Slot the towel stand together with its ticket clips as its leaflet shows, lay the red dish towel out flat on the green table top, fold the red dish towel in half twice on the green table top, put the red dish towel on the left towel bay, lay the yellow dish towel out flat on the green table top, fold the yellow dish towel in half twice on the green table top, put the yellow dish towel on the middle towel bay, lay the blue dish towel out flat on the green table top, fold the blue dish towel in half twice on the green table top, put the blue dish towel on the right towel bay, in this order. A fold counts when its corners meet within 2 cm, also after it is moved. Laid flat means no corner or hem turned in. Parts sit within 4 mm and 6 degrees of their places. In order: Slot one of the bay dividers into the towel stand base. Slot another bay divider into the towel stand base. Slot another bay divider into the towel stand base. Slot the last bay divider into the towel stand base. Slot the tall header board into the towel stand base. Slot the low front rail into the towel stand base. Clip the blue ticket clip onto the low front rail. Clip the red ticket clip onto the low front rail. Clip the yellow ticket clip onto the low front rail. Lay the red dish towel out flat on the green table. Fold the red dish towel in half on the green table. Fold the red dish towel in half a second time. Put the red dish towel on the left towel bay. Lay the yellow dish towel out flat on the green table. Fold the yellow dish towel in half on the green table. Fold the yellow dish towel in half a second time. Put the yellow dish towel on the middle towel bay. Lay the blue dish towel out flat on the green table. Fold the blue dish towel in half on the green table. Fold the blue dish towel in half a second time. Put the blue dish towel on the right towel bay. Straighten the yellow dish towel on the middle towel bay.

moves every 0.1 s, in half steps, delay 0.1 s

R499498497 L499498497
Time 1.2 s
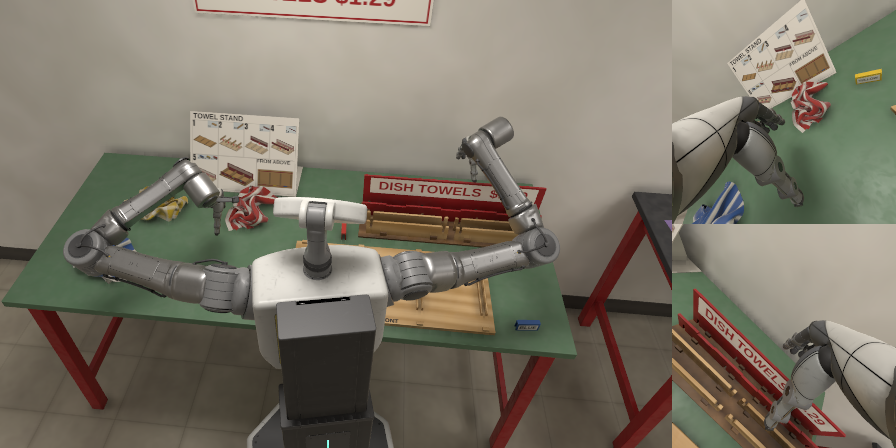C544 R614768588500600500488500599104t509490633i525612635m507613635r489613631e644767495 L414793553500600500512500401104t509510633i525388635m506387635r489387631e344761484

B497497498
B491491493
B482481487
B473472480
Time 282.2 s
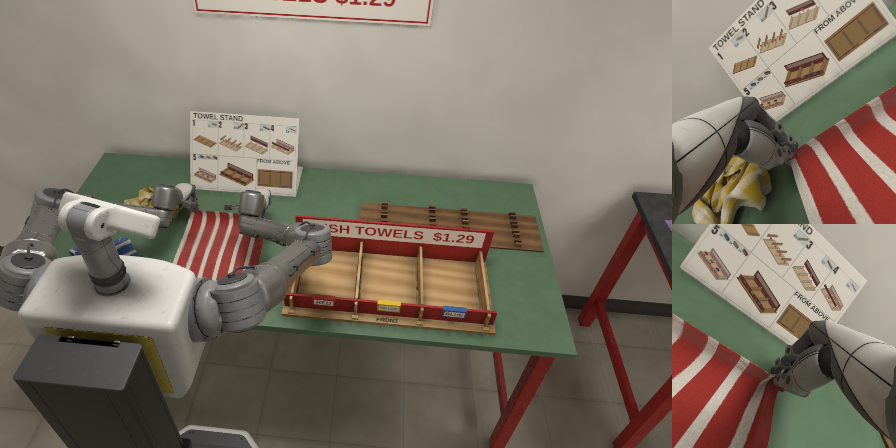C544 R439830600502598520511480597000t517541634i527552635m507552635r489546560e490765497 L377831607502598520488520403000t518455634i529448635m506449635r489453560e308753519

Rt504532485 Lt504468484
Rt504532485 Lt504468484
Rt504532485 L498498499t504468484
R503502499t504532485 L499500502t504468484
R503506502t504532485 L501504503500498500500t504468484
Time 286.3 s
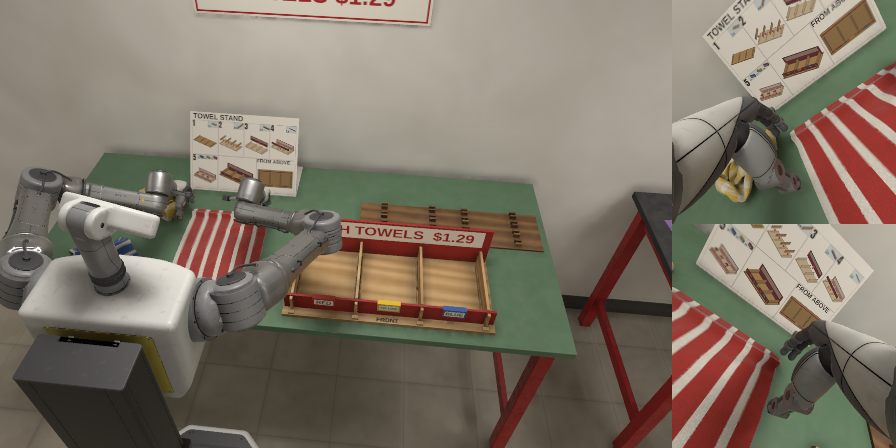C544 R439822587500600501511499599074t511506634i526596636m507596635r489543571e497755498 L373822594500600501489501401074t511494634i525404636m507404635r489457571e304737521

R495486433e533494479 L488486433
R493486432 L489486434
R494486434 L491486435
R496490447 L491490447
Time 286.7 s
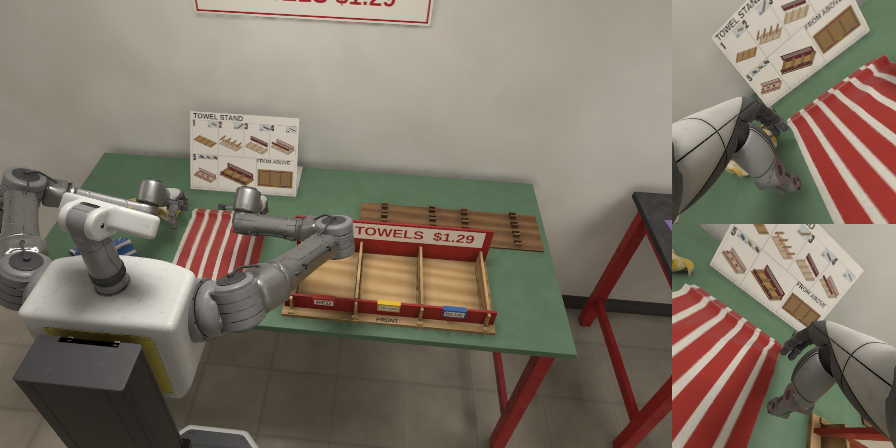C544 R438819573500600501511499599074t511506634i526596636m507596635r489543571e505754493 L371819581500600501490501401074t511494634i525404636m507404635r489457571e295735517

R496492463 L493492464
R498496480 L497496482
L500498493
hold
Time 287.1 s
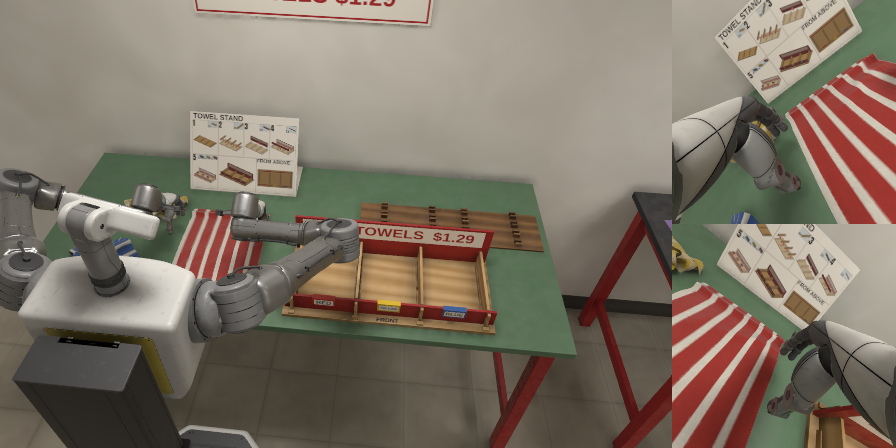C544 R438818566500600501511499599074t511506634i526596636m507596635r489543571e509755490 L370817574500600500489500401074t511494634i525404636m507404635r489457571e290734515

hold
R498504515 L506504513498500499500
R497512533497500501500 L513512530
R496520551e465500526 L520520546497500501500
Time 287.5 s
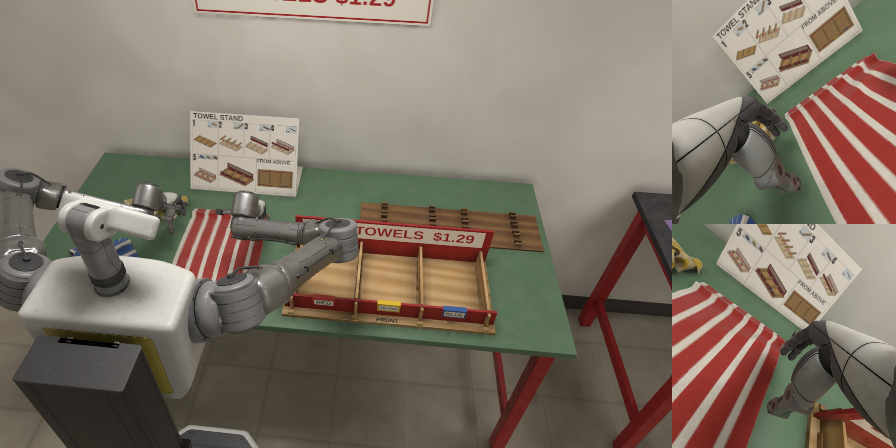C544 R438819569500600500511500599074t511506634i526596636m507596635r489543571e508755491 L371818576500600499490499401074t511494634i525404636m507404635r489457571e291735515

R494524559497498501500 L524526555497502501500
R495524562497498501500 L527524557498502499500e557516521
R495524562497500501500 L526524556498500499500e562516521
R495522562497500501500 L526522556
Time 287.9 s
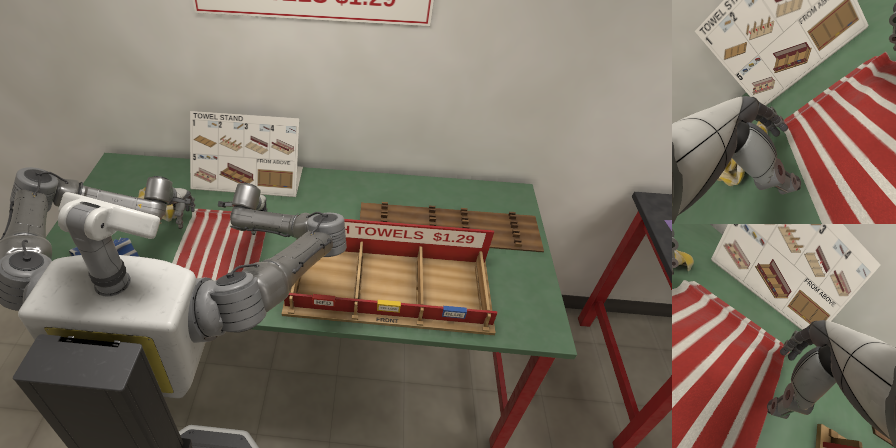C544 R436824582500600497511503599074t511506634i526596636m507596635r489543571e500755496 L376824588500600497489497401074t511494634i525404636m507404635r489457571e301738519

R494524559 L524522555500500500500
R494524554500500500500 L521524551497500501500
R497526545500500500500 L517526542
R499528530 L511526529
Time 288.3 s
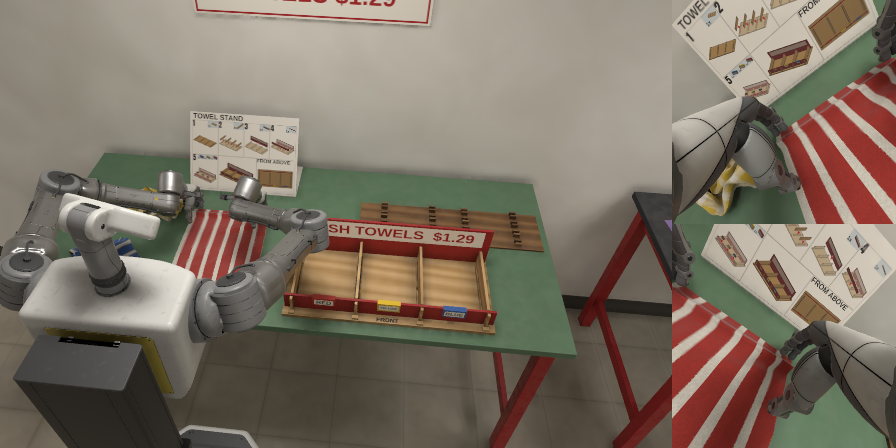C544 R435830594499600494511506599074t511506634i526596636m507596635r489543571e488757501 L381830600500600494489494401074t511494634i525404636m507404635r489457571e313742523

R500528516 L504528516
R501524505e472512505 L501524505
R502518501 L500518500
R499516497 L498514499
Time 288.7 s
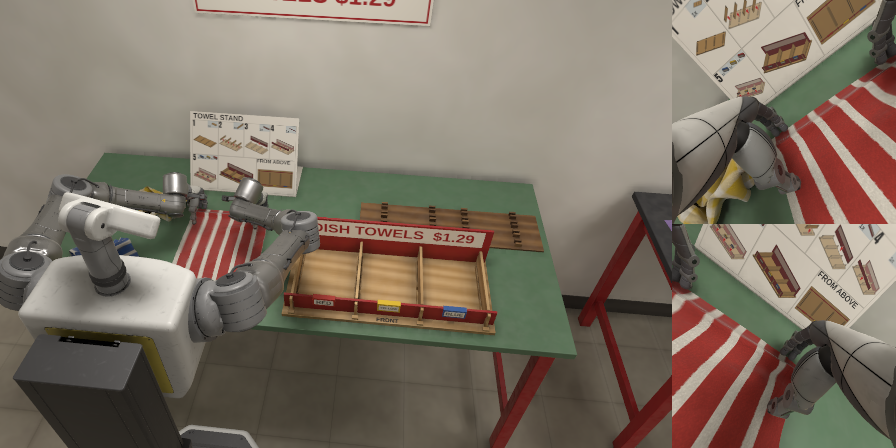C544 R435836598499600494511506599074t511506634i526596636m507596635r489543571e481760503 L382836604500600494489494401074t511494634i525404636m507404635r489457571e320747523

R499516497 L499514497
R502510501 L500512500
R501506505 L502508504
R502502508 L502504508
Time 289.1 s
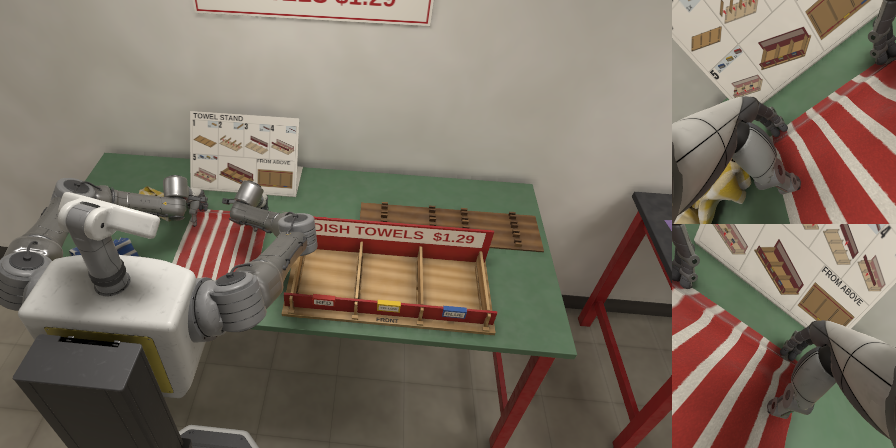C544 R435839599499600495511505599074t511506634i526596636m507596635r489543571e480762503 L382838604500600495489495401074t511494634i525404636m507404635r489457571e321749523

R502502513 L500504512
R503502515 L501504514
R502500513m500501501 L502502513m500499501
R501494510 L501496510
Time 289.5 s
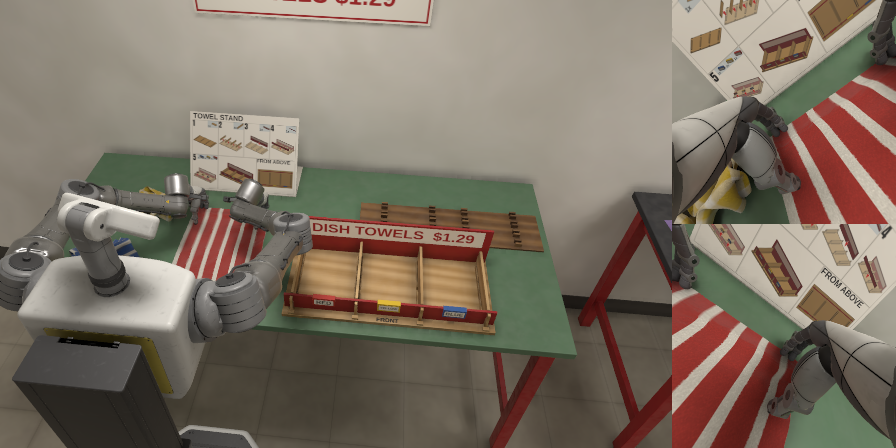C544 R435839601499600495511505599074t511506634i526595636m507596635r489543571e476762504 L382838607500600495489495401073t511494634i525405636m507405635r489457571e324750523

R500488507 L500488507i501498500m500498501e517490503
R501478503 L499478502
R503468495 L498466496i501500500
R503458479503500499500 L493458480503500499500i500501500m500500499
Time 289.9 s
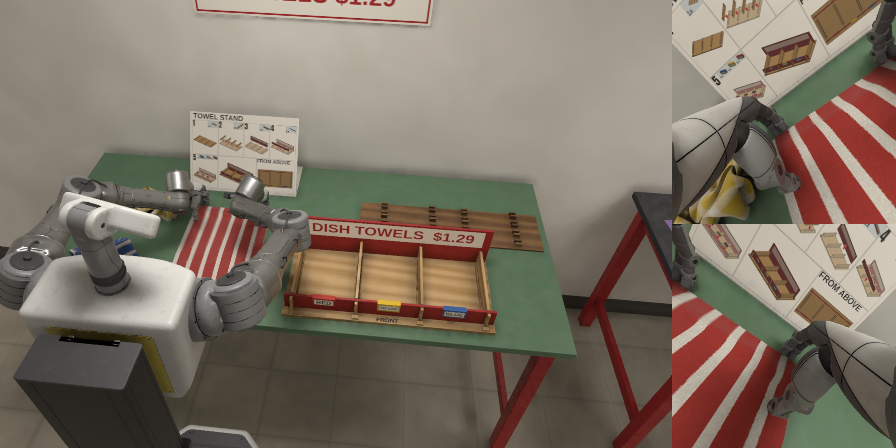C544 R436836604499600495511505599074t511506634i526596636m507597636r489543571e475761504 L382836609500600495489495401075t511494634i526403636m507403636r489457571e326748524

R502452464504500500500e548476493 L489452466
R503448454504500500500e555476488 L485450457505500499500
R504450449504500500500e552482486 L484450452505500499500
R504460445503500499500 L482460446503500499500
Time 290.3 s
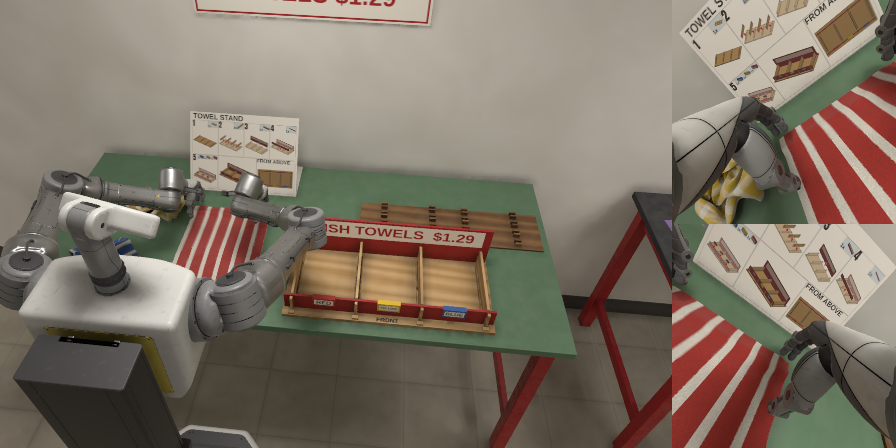C544 R436826596500600498511502599074t511506634i526596636m507597636r489543571e486756503 L380826603500600499489499401074t511494634i526404636m507403635r489457571e315742523

R503472439 L483472442502500501500
R503486435500500500500 L482488435
R503496430 L482496430e460496486
R502500428 L484498431e464496486
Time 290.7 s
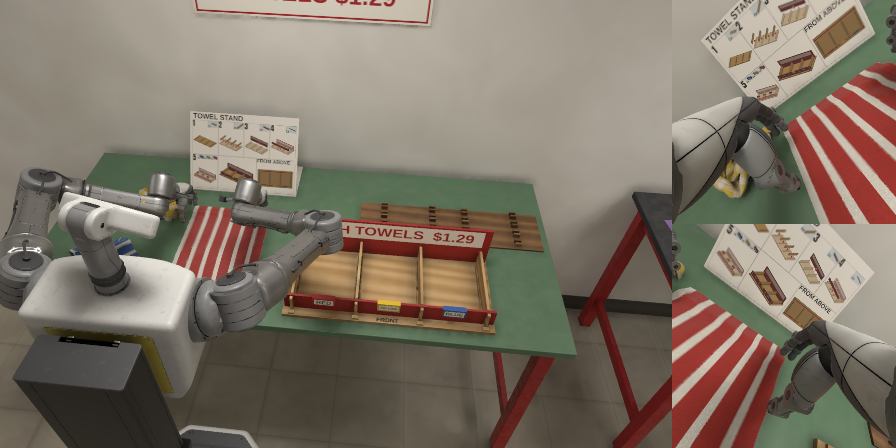C544 R437821584500600500511500599074t511506634i526596636m507597636r489543571e498754498 L376821590500600501489501401074t511494634i526404636m507403635r489457571e303738520

R502500428 L484500431e468494488
R501500438 L486502439
R500500452e519500488 L489500455
R500498472 L494498474
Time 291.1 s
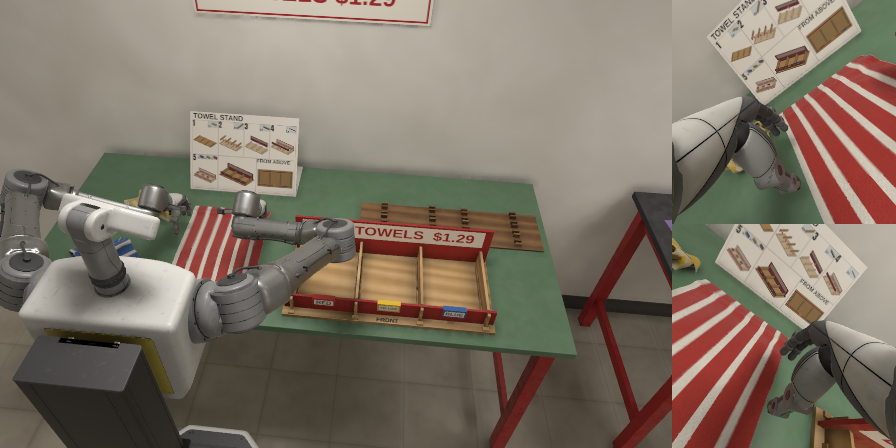C544 R438821570500600500511500599074t511506634i526596636m507597636r489543571e506756492 L374821577500600501489501401074t511494634i526404636m507403635r489457571e295737517

L497500489
hold
hold
R500508496t500502500i500499500m500498500 L502506497i500501500m500502501
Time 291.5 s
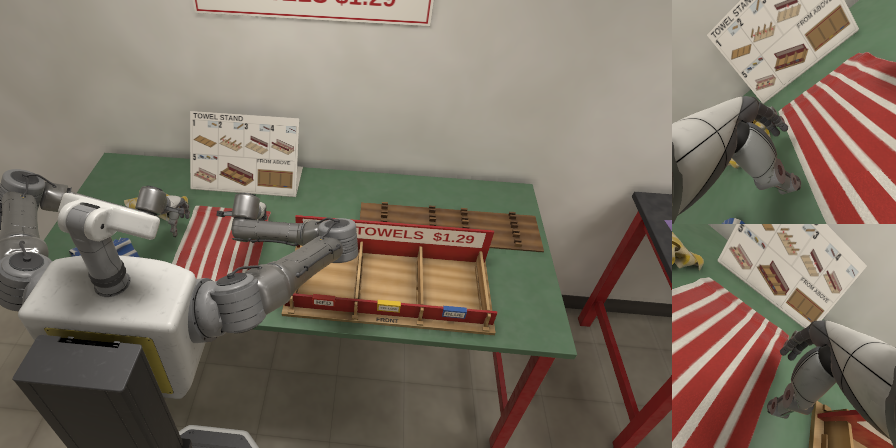C544 R438821568500600500511500599074t511506634i526596636m507597636r489543571e507755491 L373821575500600500489500401074t511494634i526404636m507403635r489457571e294737516

R500518496t501505500i500496500m500495500 L502518492t501497500i500505500m500505501
R499530495502498501500t501508500i500492500m500492500 L503528490501498498500t501493500i500508500m500509500
R499536495t501505500i500491500m500495500 L502536492503498499500t502490500i500504500m500505500
R500540493503498499500t501504500i500496500m500495500 L502540492503498499500i500505500m500505500
